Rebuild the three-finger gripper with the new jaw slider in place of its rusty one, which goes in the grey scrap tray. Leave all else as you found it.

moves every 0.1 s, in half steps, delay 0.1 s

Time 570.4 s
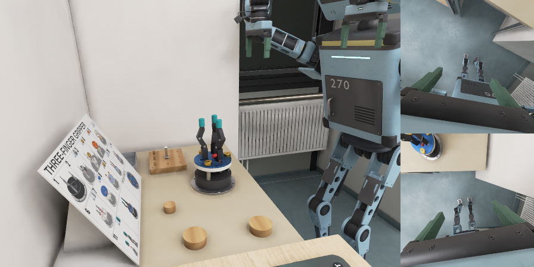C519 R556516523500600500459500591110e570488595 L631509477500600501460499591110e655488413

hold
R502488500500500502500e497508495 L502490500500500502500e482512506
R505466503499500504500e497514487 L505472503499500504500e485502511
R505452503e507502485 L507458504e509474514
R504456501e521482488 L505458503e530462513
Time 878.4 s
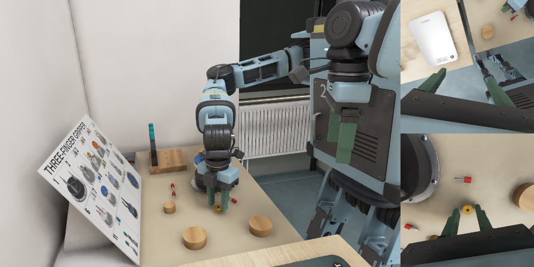C519 R509615412500600500579500438036e516533484 L562550362500600500530500595094e597512296

hold
hold
R500498500
R500488500500498500500
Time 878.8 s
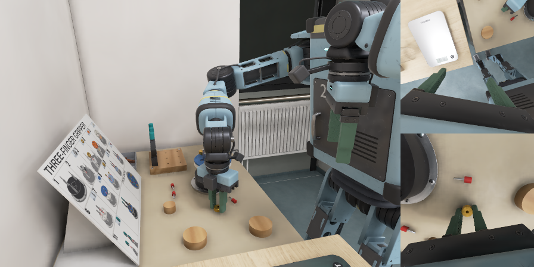C519 R509616412500600500579500439024e517534484 L562550362500600500530500595094e597512296

R503472503500492500500
R514458511500468500500e493466515
R524454520500442500500
R533460528500422500500
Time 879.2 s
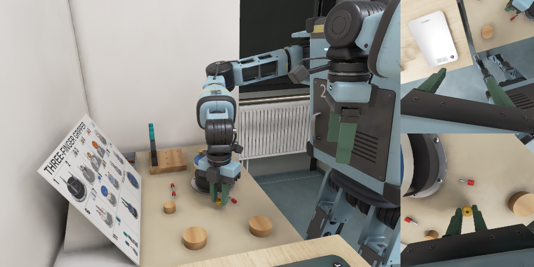C519 R511608414500600499591500459024e515528488 L562550362499600500530500595094e597512296

R538468533502410498500
R539468536502406498500
R539468538500404500500
R534468539500404500500
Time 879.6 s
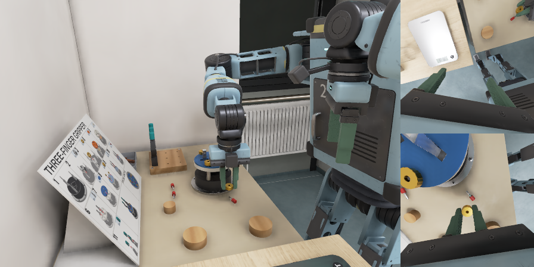C519 R520601422500600500596500527024e515522496 L562550362500600500530500595094e597512296

R530468540500404498500e500466535
R528468541502404498500e502464535
R523468544502404500500e505468540
R520468548500404500500e508470545
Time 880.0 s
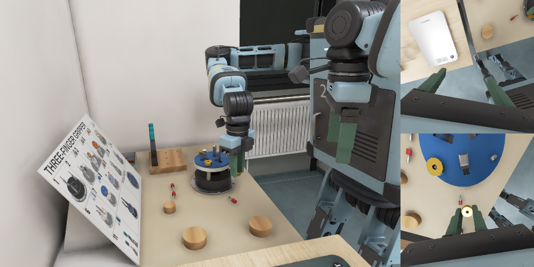C519 R525594431499600500554500584024e515515504 L562550362499600500530500595094e597512296

R516468549500404498500
R514468548502404498500
R511466550502402500500
R505468548500402500500
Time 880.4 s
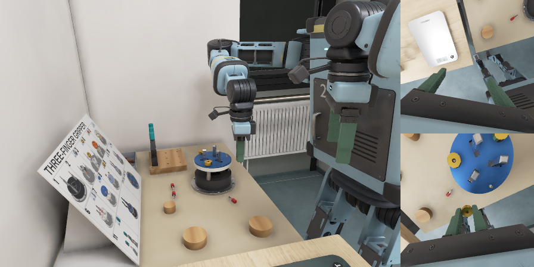C519 R529587442500600500485500599024e518509515 L562550362500600500530500595094e597512296

R500472545500404498500e518476547
R491476541502404498500e517478543
R479482536502406500500e518486539
R466490531500410500500e517494535
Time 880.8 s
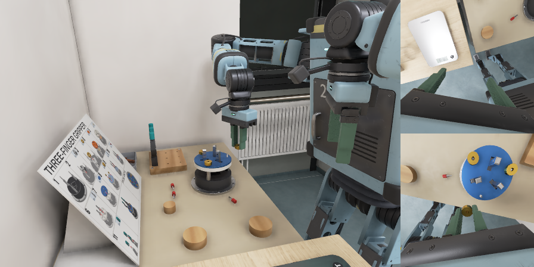C519 R527582451500600500424500565024e522506525 L562550362499600500530500595094e597512296

R458500523500418500500e511500525
R465520517502438500500e504510511
R477534511502460500500e500514502
R488532506500480500500
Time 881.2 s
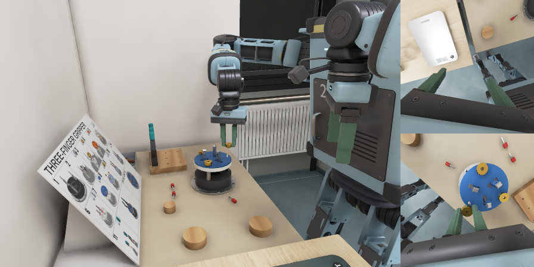C519 R519585455500600501403500523024e523507528 L562550362499600500530500595094e597512296

R498524502
R500510500500498502500
hold
hold
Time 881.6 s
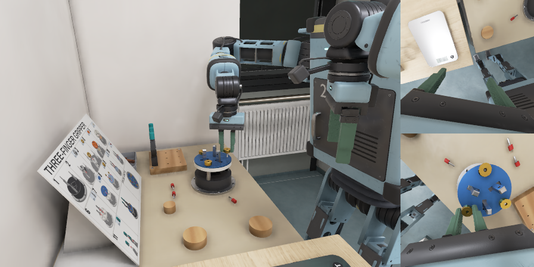C519 R519588455500600501402500520024e523509528 L562550362500600500530500595094e597512296

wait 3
R500502500
R500504498498500500500
R500506498
R500506500
R500508500
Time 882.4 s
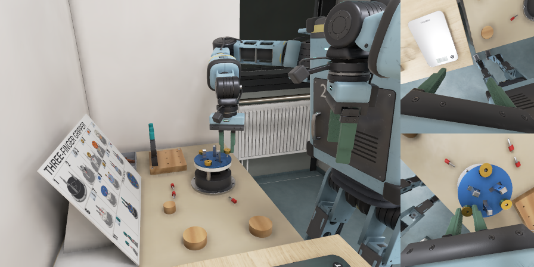C519 R519589455500600500402500520024e523509528 L562550362500600500530500595094e597512296

R500508500
R500508500
R500508500
R500506500
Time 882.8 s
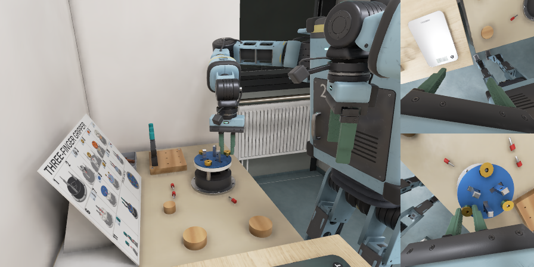C519 R519591455500600500402500520024e523510528 L562550362500600500530500595094e597512296

hold
hold
hold
R500504500500548500500
R500504500500594500500
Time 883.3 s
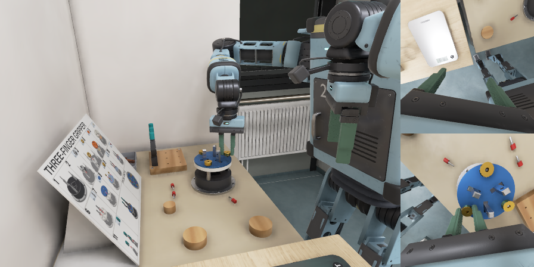C519 R519591455500600500406500533024e523511528 L562550362500600500530500595094e597512296

R500504500500612500500e500506500
R500504498500614500500
R500504498500614500500
R500504498500614502500e498508500
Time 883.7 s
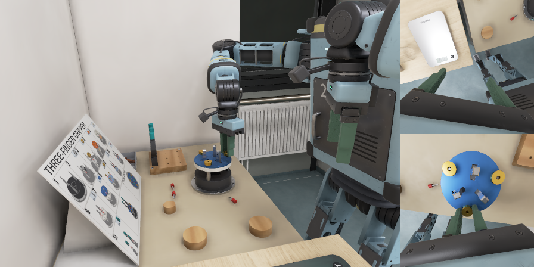C519 R519591455500600500451500587024e523512528 L562550362500600500530500595094e597512296

R500504498500616502500
R500504498500616502500
R500504498498616500500e500506500
R500504498498618500500
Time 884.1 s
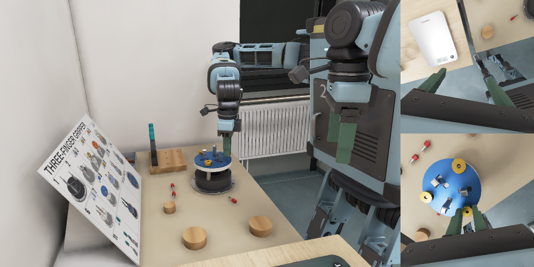C519 R519591455499600501534499594024e523514528 L562550362500600500530500595094e597512296

R500504498498620502500
R498504498500622502500
R498504498500622500500e500508498
R498504498498622502500
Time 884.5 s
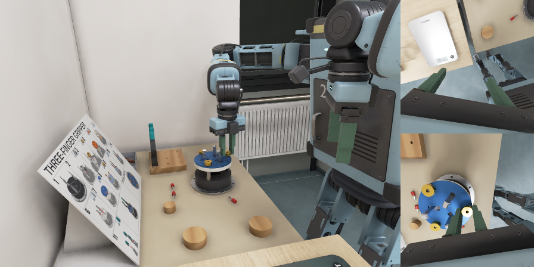C519 R519591455500600501598500522024e523515528 L562550362499600500530500595094e597512296

R498504498498620502500
R498504498500620502500e500508500
R498504498500620502500
R498504500500620502500
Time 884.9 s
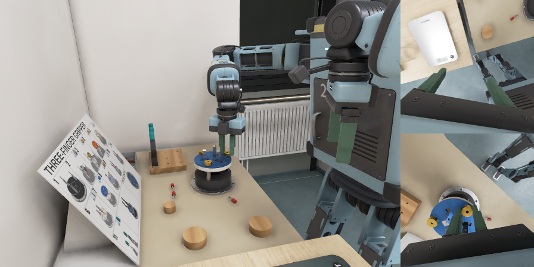C519 R519591455500600502585501447024e523517529 L562550362500600500530500595094e597512296

R498504500498620502500e501508504
R498504500500622502500
R498504500500622502500
R498504500500620502500e503508503
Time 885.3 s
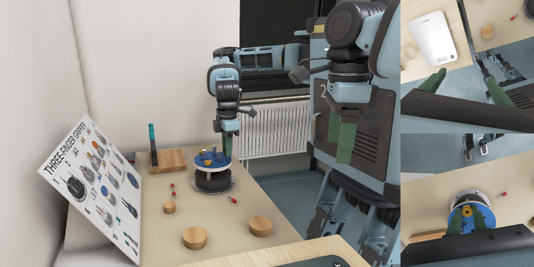C519 R519592455500600501501501400024e524519530 L562550362499600500530500595094e597512296

R498504500500620500500
R498504500500620500500
R498504500500620502500e501510504
R500504500500620502514
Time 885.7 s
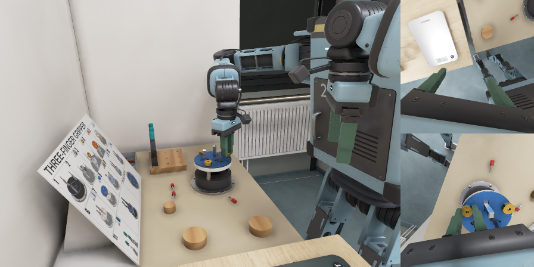C519 R519592455501600500423501436024e524521530 L562550362500600500530500595094e597512296

R500504500500560502508
R500502500500466500500
R498500500500404500500e498488498
R500500500500388500500
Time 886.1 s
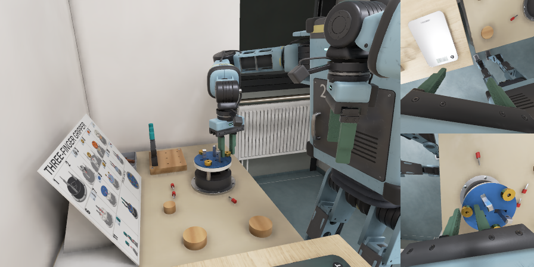C519 R519592455500600500427500432032e524521530 L562550362499600500530500595094e597512296

R502500500500384498500
R502500500500384498500e497490495
R500500500500384500500
R500500498500386500500
